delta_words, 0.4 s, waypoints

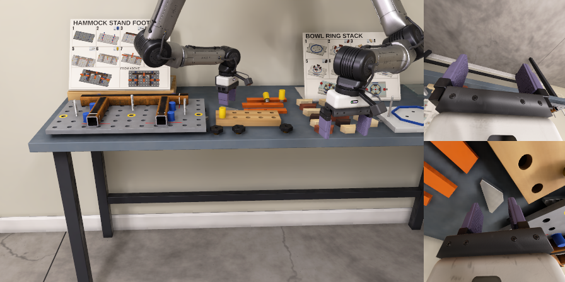R 62 541 1499, 0 100 0, -50 0 -87, 50. L 334 414 918, 0 100 0, -98 0 -20, 94. Base. Camera 593, 0 44 90, 100 0 0

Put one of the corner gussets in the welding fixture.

R right 2 down 36 near 1 tipaway 0 L right 0 B500500500
